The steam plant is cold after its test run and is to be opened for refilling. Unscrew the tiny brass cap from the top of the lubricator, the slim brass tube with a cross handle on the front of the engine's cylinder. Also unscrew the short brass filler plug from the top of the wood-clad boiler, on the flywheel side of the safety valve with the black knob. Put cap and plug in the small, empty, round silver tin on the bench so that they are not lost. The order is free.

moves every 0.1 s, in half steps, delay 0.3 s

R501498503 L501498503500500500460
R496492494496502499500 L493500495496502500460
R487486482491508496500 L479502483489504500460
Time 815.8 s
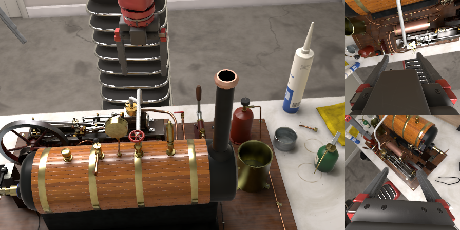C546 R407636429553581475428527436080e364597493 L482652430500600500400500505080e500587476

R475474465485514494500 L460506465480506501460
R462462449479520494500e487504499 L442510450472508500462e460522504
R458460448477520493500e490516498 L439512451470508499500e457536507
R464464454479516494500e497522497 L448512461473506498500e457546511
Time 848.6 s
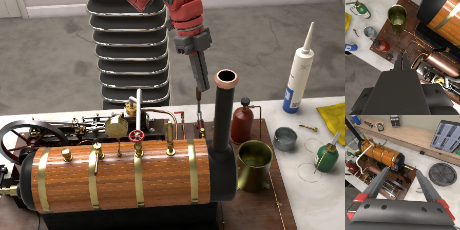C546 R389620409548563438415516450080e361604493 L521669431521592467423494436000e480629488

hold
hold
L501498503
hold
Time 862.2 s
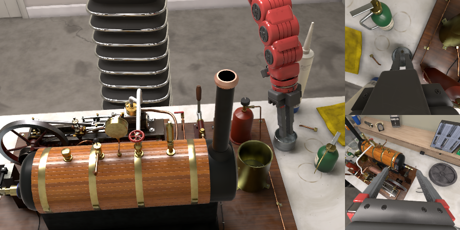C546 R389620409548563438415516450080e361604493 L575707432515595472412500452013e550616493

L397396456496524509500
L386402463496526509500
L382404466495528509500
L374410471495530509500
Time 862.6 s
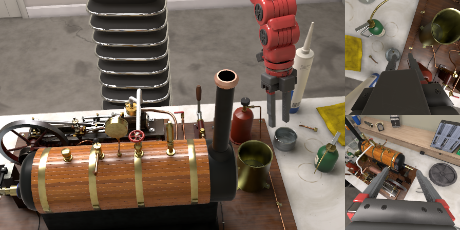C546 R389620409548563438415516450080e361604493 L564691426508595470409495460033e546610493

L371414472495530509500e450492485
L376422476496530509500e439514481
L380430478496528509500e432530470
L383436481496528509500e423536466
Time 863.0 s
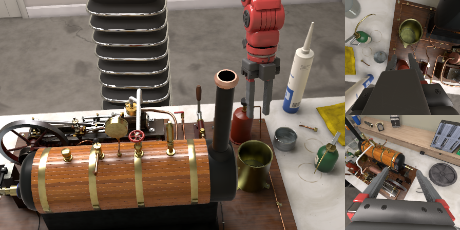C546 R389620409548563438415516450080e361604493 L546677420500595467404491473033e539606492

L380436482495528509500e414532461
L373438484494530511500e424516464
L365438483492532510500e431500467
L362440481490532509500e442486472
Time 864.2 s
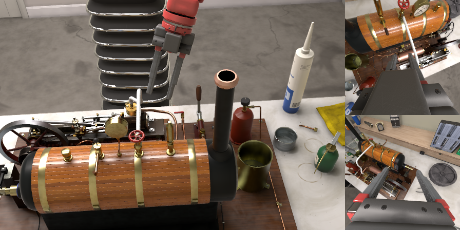C546 R389620409548563438415516450080e361604493 L485650408469586460406478525033e506611480

L393496433454518504500e430552497
L409500429452512503500e439556502
L425504427450508502500
L438508427450506502500
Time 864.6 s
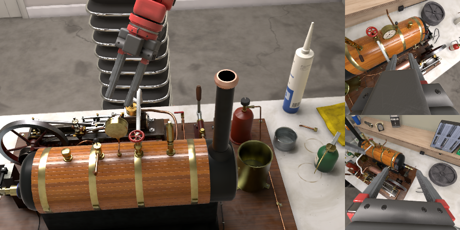C546 R389620409548562438415516450080e361604493 L465647399460576449411481542033e493617479

L448510429451504500500
L456514436457502501500
L467518447
L480516462482498502500
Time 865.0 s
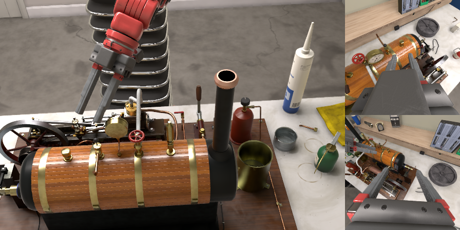C546 R389620409548562438415516450080e361604493 L452648388456562435414492550033e487625479

L491510477
hold
L503500499
hold
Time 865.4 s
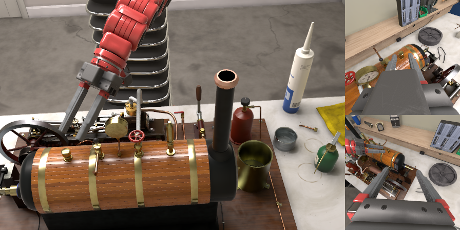C546 R389620409548562438415516450080e361604493 L446651379455551427415499552033e486628478

hold
hold
hold
hold
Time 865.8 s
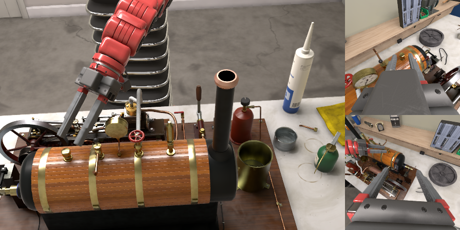C546 R389620409548562438415516450080e361604493 L446651378455550426414500551033e486629478

L503500503
hold
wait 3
L494504493500506500500
L489512485500512500500
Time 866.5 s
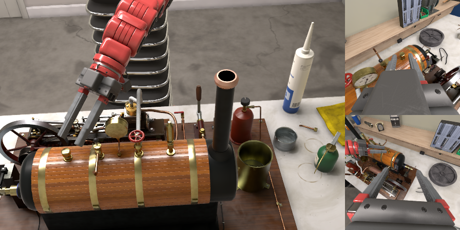C546 R389620409548562438415516450080e361604493 L447652378455550426414500551033e486629478

L490518481500514500500
L494514481498512499500
L497514486500510500500
L494506487500510500467
L497504492
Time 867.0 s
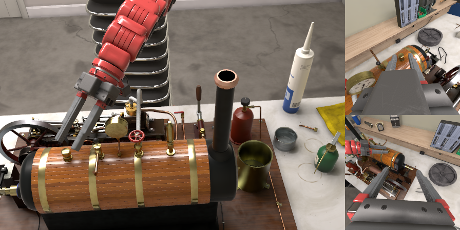C546 R389620409548562438415516450080e361604493 L445654376451550429417500556033e491625473

hold
hold
hold
hold
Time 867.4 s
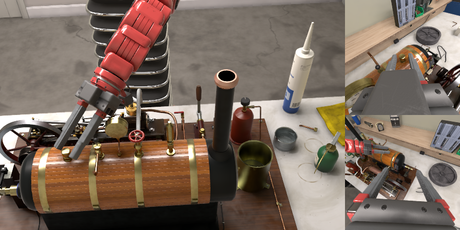C546 R389620409548562438415516450080e361604493 L444656374448550431420500560021e492623470

L501498503500496500500
L502498501500480500500
L501500503500462500500e469484525
L499498502498450499500e439508537
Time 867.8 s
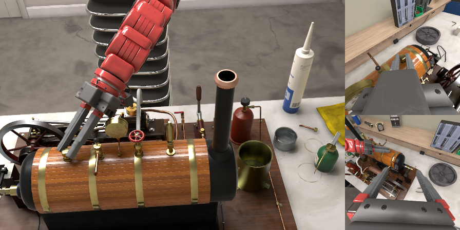C546 R389620409548562438415516450080e361604493 L444656374448550431420500560016e492623470

L499496502500444500500
L499496502499442502500
L499498502499438504500
R502494507 L502500501497436503500
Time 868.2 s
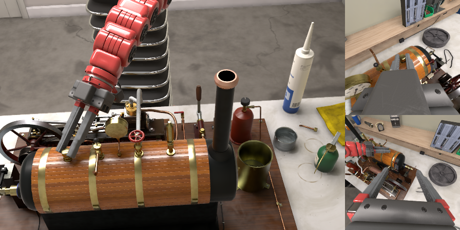C546 R389620409548563438415516450080e361604493 L444656373465551421409501541016e485623475

L502500501497434501500
L504500501499434502500
L504500501499434502500
L504500501499438502500
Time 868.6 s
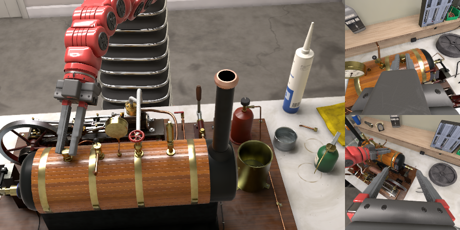C546 R389620409548562438415516450080e361604493 L445656373493550414400501508016e464632479

R503500497 L504500501499444502500
L505498504499452502500
L505498504501466503500
hold
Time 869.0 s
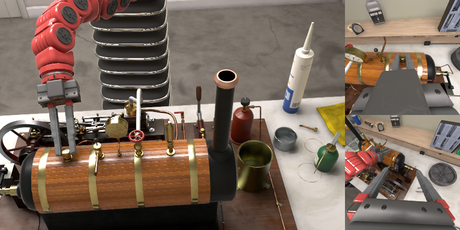C546 R389620409548562438415516450080e361604493 L445656373525550417404501471016e449628476

L502496505
hold
L502496505499500502500
hold
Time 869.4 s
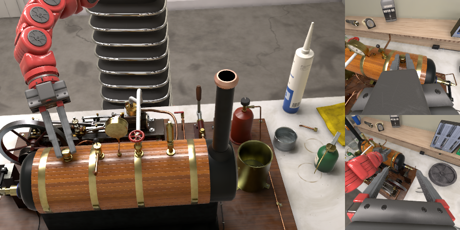C546 R389620409548562438415516450080e361604493 L445656373534550421408501461016e442620474

hold
R502498505 L500496504
hold
hold
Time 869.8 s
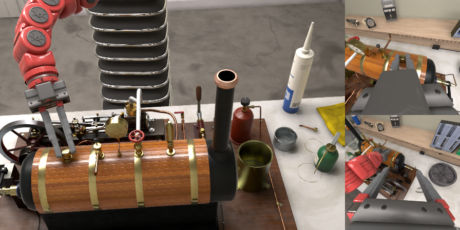C546 R389620409548562438415516450080e361604493 L445656373534550421408500461016e442620474

L500496504499502502516
L500496504499506502500
L499498504500518500500e533532508
L499498504500534500500
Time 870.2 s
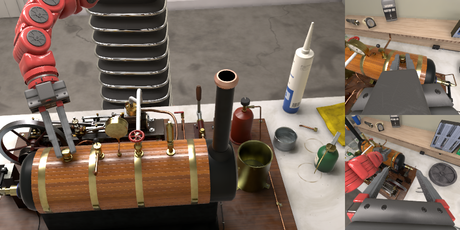C546 R389620409548562438415516450080e361604493 L445656373534550421408500461016e442620474

L503502503500548500500
L506498502499560502500
L506498502499566502500e611530517
L504492500497572503500
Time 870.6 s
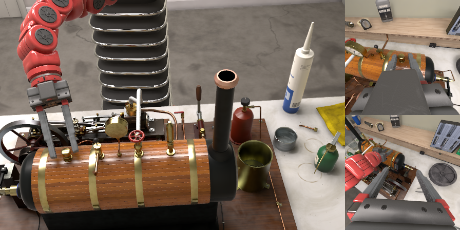C546 R388620409548562438415516450080e361604493 L444656373523551417404501474032e449627477

L500486500497574503500
L495484502497576503500e661444476
L498490506497574501500e661424465
L505498508500568500500e640430457
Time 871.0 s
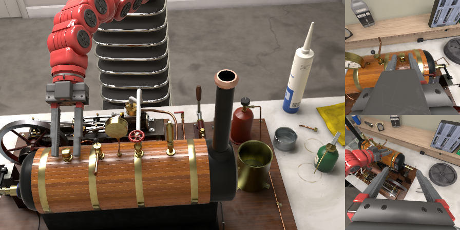C546 R389620409548562438415516450080e361604493 L444657373492551414400500509032e466630479

R501498503 L514502508501562503468e610468452
L513500505501552503500
L507494505499540502500
L498492506497526501500
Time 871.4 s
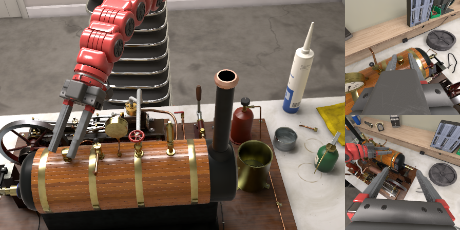C546 R389620409548562438415516450080e361604493 L443657373462551423410500544032e487621474

hold
R502496505 L503494503498490499500
L506494502498468499500
L506494502498450499500
